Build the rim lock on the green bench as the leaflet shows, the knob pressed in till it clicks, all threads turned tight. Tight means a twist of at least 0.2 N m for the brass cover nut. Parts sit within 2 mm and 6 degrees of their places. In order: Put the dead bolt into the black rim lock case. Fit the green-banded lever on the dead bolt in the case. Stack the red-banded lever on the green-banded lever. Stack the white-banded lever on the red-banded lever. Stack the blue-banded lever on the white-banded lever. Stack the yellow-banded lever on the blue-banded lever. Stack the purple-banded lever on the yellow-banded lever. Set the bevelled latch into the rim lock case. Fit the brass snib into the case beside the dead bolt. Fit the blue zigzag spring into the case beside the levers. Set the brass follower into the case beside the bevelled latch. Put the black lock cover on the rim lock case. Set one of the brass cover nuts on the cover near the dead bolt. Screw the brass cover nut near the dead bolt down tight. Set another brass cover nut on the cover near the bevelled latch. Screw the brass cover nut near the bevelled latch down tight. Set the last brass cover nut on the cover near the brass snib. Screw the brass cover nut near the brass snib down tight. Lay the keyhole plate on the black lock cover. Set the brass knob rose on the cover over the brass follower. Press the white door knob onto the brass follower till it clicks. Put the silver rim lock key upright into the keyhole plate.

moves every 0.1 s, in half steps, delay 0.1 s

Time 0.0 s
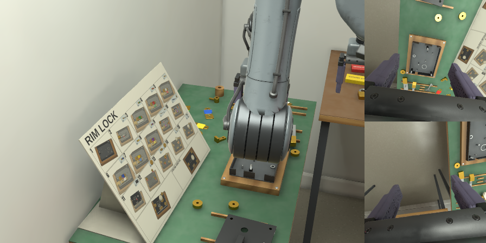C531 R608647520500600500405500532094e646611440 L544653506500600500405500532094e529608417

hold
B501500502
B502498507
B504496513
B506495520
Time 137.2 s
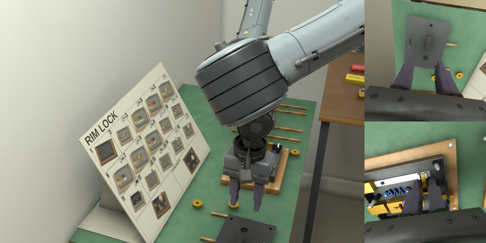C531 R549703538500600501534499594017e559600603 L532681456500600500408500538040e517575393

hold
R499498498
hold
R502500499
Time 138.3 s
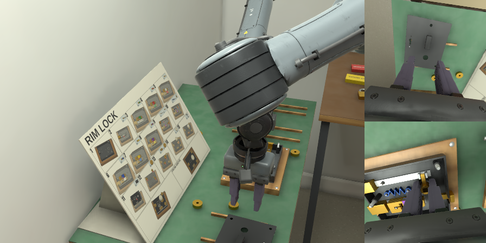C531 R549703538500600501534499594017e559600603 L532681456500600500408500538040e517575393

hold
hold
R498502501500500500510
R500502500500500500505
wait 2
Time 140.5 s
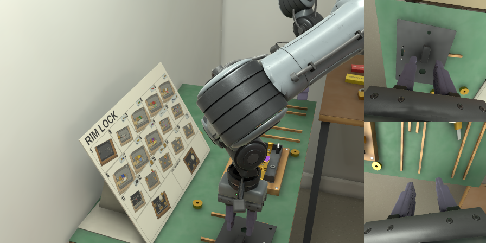C531 R589681582500600500498500600040e609578644 L529697455500600500408500538034e518583394

R520500527500494500500
R508500510
hold
hold
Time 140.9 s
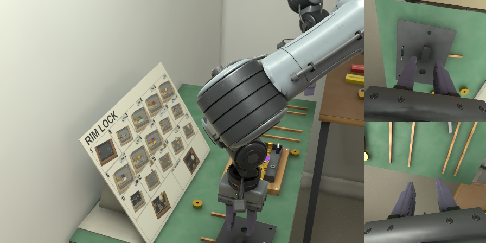C531 R593681587500600500493500600040e625575645 L529697454500600500408500538034e518583394

R498500501
hold
L500502500500500500496
L500516500
L500530500
L502534499
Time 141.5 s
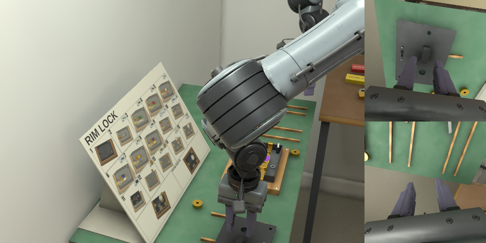C531 R593681587500600500493500600040e625575645 L529699455500600500408500538034e518584395

L502532499
L500528500
L500524500
L500514500
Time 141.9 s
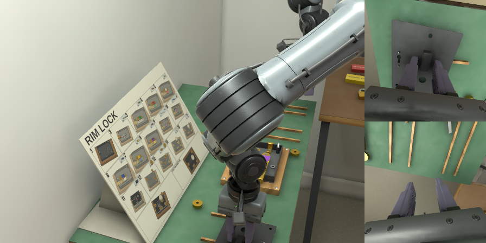C531 R593681587500600500493500600040e625575645 L529706455500600500408500538030e518588397

hold
hold
L500498500500500500470
hold
L500500500
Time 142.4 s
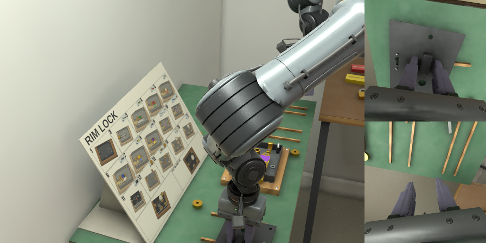C531 R593681587500600500493500600040e625575645 L529708455500600500408500538030e518589397

hold
hold
hold
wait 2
L500478500
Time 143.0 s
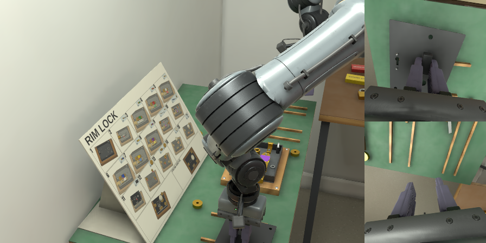C531 R593681587500600500493500600040e625575645 L529708455500600500408500538016e518589397

L501454502
L502432512
L506424530e484468514
L514442563500498500500
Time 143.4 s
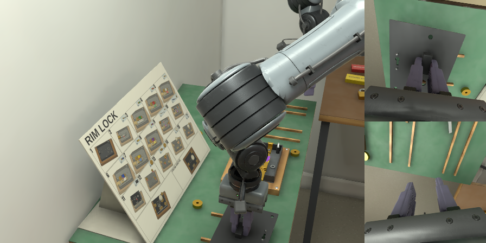C531 R593681587500600500493500600040e625575645 L530697456500600500407500538016e518585395

L519466590
L525484606500498500500
L525494608500496500500e458526621
L527498607e469524624
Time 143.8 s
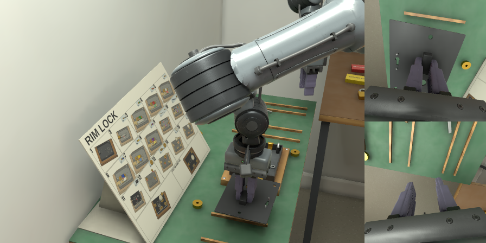C531 R593681587500600500494500600040e624575645 L534690476499600500407499536016e509586412

L525498608502498499500e483522620
L526498605502498499500e494522614
L526496605502496499500e502518613
L526496605
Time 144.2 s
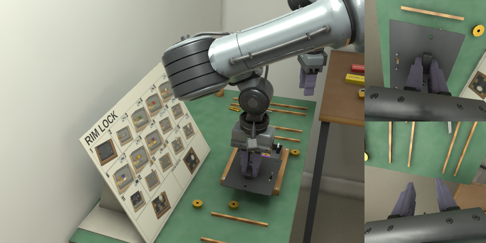C531 R593681587500600500493500600040e624575645 L540691500499600500406499534016e504591440

L524496604500498500500
L521498596e519498601
L519500582502498499500e518482591
L510510549e513492553
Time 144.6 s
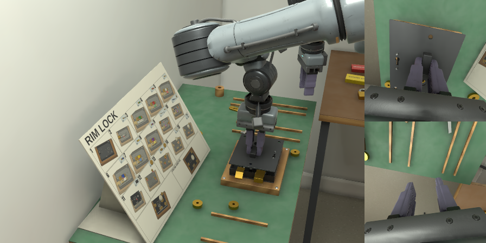C531 R593681587500600500493500600040e624575645 L546691522500600500405500533016e507594464

L504520518
L500514500
hold
hold
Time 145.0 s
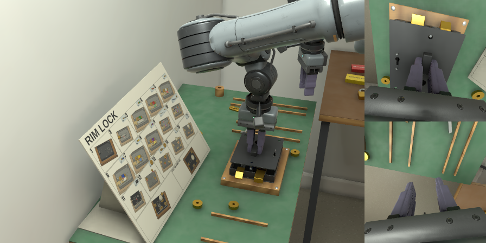C531 R593681587500600500493500600040e625575645 L546694526500600501405500532016e509594471

hold
L500498500
L501502502
L501504502500498500500
L500504500
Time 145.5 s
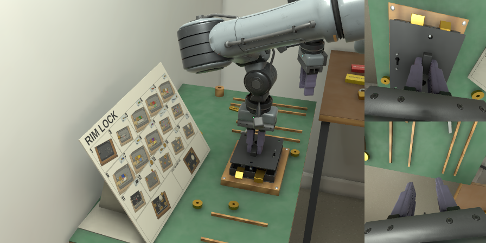C531 R593681587500600500493500600040e625575645 L546694526500600501405499532016e510594471

L500502500
L500502500
L500502500
L500504500
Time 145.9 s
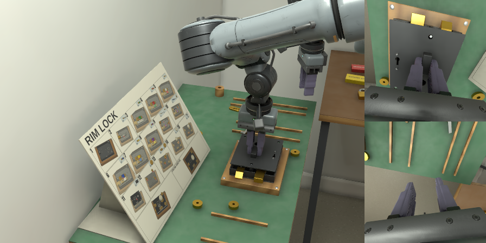C531 R593681587500600500493500600040e625575645 L547695527500600501405499531016e510595471

L500506500
L500506500
L500506500
L498506501
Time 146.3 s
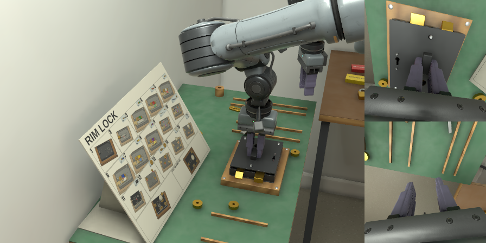C531 R593681587500600500493500600040e625575645 L547697526500600501405499531016e510596471

L498504501
hold
L500498500
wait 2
L500500500500500500510
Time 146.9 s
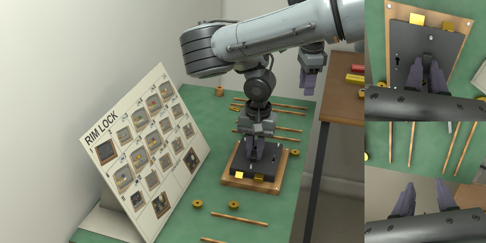C531 R593681587500600500493500600040e625575645 L546699526500600500405500531016e511597471

L500500500500500500504
hold
hold
hold
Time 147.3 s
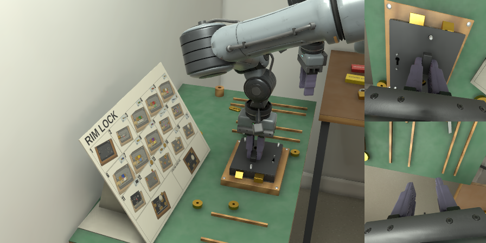C531 R593681587500600500493500600040e625575645 L546699527500600500405500531019e511597471

hold
L500488500
L500468500
L489460478500496500523
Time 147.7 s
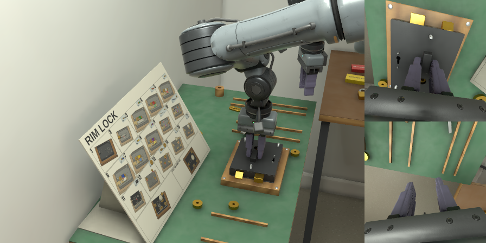C531 R593681587500600500493500600040e625575645 L547697526500600501405500531020e510596471

L474470441500490500500
L461484414500484500500e470474417
L457494403500482500500e475478401
L455498401499482498500e485484391
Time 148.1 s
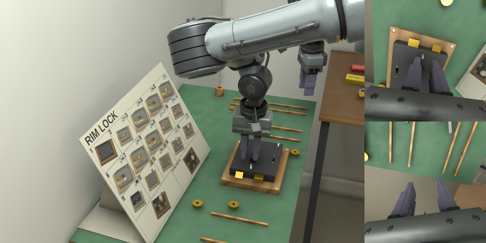C531 R593681587500600500493500600040e625575645 L540691513499600501403499523026e505591459

L456502399499482498500e492482387
L460512410500484500500
L468528430500488500500
L479538456498492501500
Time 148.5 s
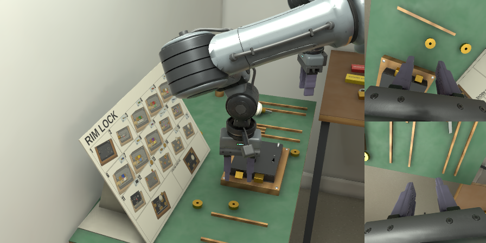C531 R593681586500600500493500600040e625575645 L531693492500600501400500510043e503588435

L492536482
L499526498500500500500
hold
L500502500
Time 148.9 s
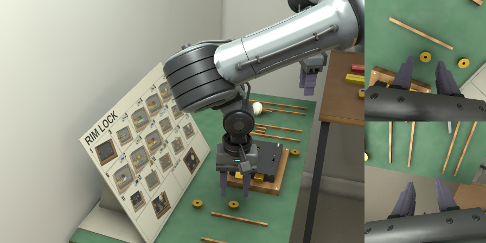C531 R593681587500600500494500600040e625575645 L529700488500600500400500507043e505591429

hold
hold
L500516500500502500496
L500532500500504500500
L500536500
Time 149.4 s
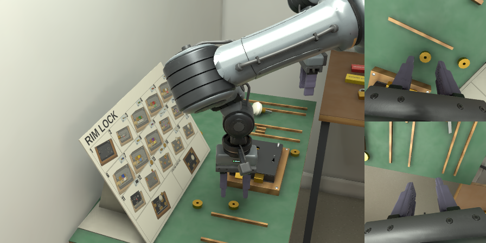C531 R593681587500600500493500600040e625575645 L529701488500600500400500508043e505592429

L498532501
L498528501
L500524500
hold
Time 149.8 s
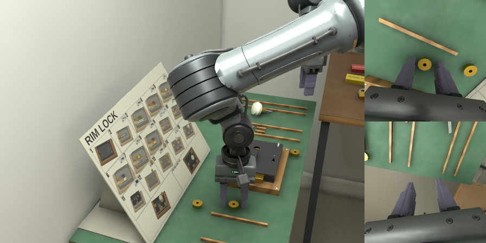C531 R593681587500600500493500600040e625575645 L529708488500600500400500509039e507596431

L500502500
hold
L500500500500502500461
hold
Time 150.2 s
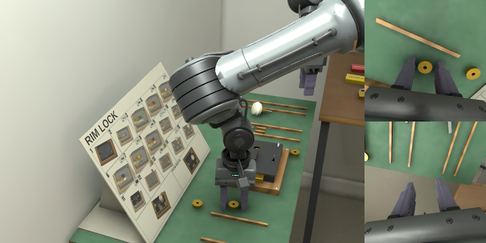C531 R593681587500600500493500600040e625575645 L529710488500600500400500509039e507597431

L500500500500500500500
hold
hold
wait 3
L500480500e494484500
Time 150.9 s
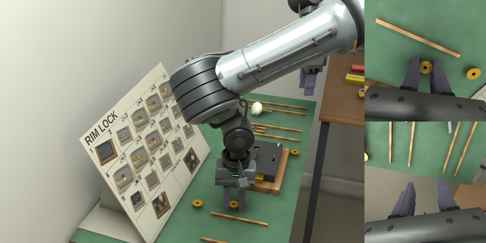C531 R593681587500600500493500600040e625575645 L529710488500600500400500510023e507597431

L501456502e489472497
L499436504e486462496
L506426511500498500500
L518434536498494501500
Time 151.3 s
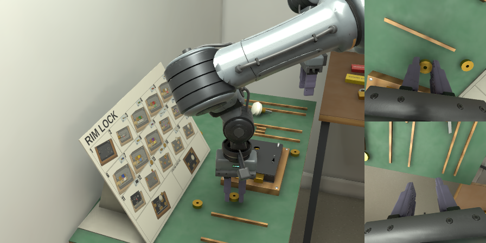C531 R593681587500600500493500600040e625576645 L529704488500600500400500510023e505592430

L533452561497490499500
L544474582497486499500
L546492588498486501500e506518608
L541504579498488501500e512516599
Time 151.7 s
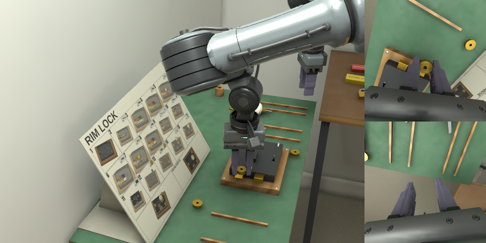C531 R593681587500600500494500600040e625575645 L535690501500600499400500502023e503590443

L533510563498490501500e516520575
L518518536e513520540
L506524511
L500516500
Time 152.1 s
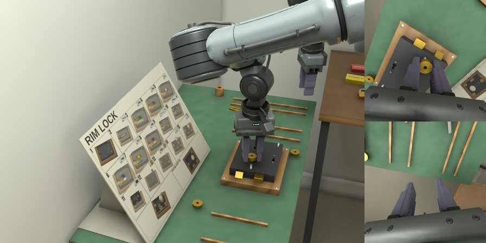C531 R593681587500600500493500600040e624575645 L543692514500600498400500495023e506594460

hold
L500500500
hold
hold
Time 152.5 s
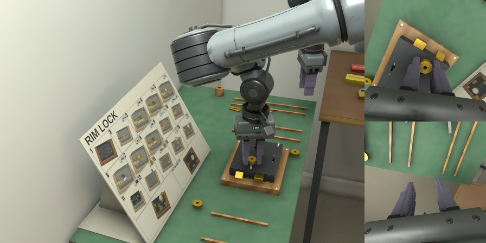C531 R593681587500600500493500600040e625576645 L543695514499600498400499496023e507595460

L500504500
L500506500497500499500
L500506500
L500504500
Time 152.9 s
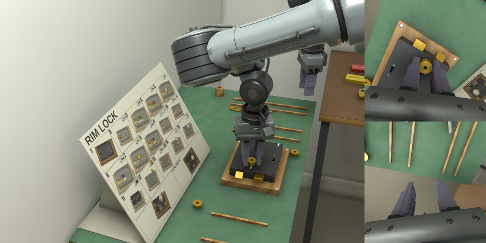C531 R593681587500600500493500600040e625576645 L543695514500600497400500495023e507596460

L500504500
L500504500
L500506500
L500506500
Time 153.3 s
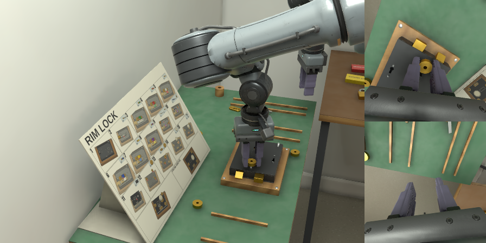C531 R593681587500600500493500600040e625576645 L543696514500600497400500495023e507596460

L500504500
L500504500
hold
hold
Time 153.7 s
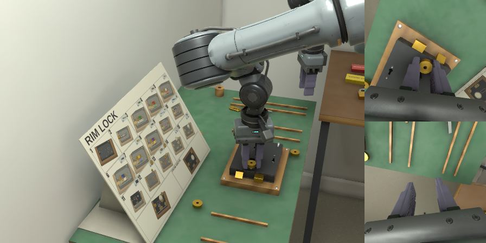C531 R593681587500600500493500600040e625576645 L543698514500600497400500496023e508597460

L500502500500530500500
L500502500500564500500
L500502500500588500500e494472521
L501502502500602500500
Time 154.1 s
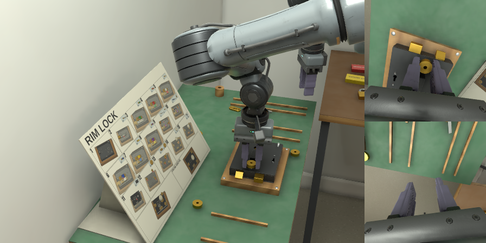C531 R593681587500600500493500600040e625575645 L543698514499600497404500528023e507595461

L501502502500608500500
L501502502500610500500e495466523
L500502500500610500500
L500502500500608500500
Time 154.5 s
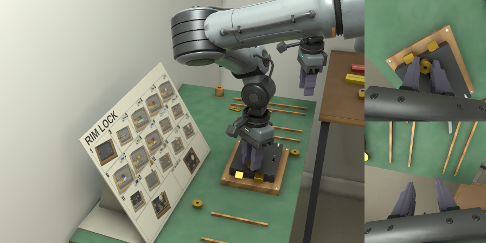C531 R593681587500600500493500600040e625575645 L543698514497600499456500590023e506588466

L500502500500610500500
L500502500500610500500e497484505
L500502500500610500500e496502489
L500502500500610500500e497510484
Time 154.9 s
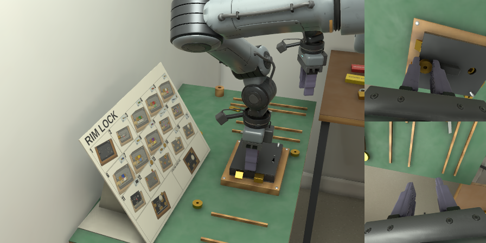C531 R593681587500600500493500600040e624575645 L543698514497600501537500593023e506582470

L500502500500610500500e497500492
R500500500 L500502500500608500500e497498492
L500502500500608500500e499504490
L500502500500610500500e498500494
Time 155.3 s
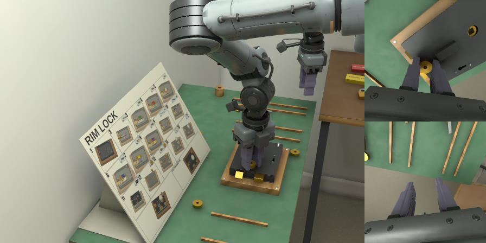C531 R593681587500600500493500600040e625575645 L543698514499600503594500534023e505583467

L500502500500610500500e498502494
L500502500500608500500e501498504
L500502500500592500500e501498502
L500502500500572500510e501506497
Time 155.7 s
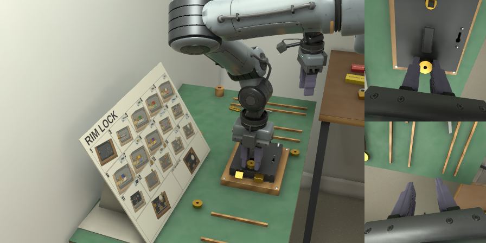C531 R593681587500600500494500600040e625576645 L543698514502600503589500454023e505582467

L500502500500542500505
L500502500500514500500
hold
hold
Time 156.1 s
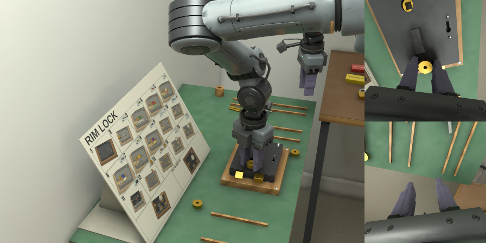C531 R593681587500600500493500600040e624575645 L543698514502600502574500432030e505582467

hold
L500496500
L500486500499500503500
L500478500496494506500
L500484500497462503500
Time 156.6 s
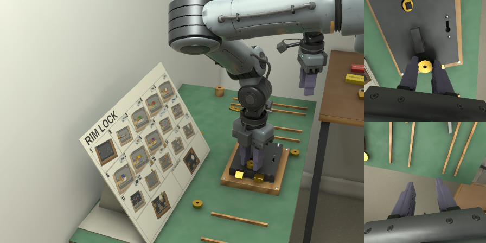C531 R593681587500600500493500600040e624575645 L543697514502600502574500433028e505582467

L501494502498426501500
L500500500499402498500
L500502500500388500500
L500502500500384500500
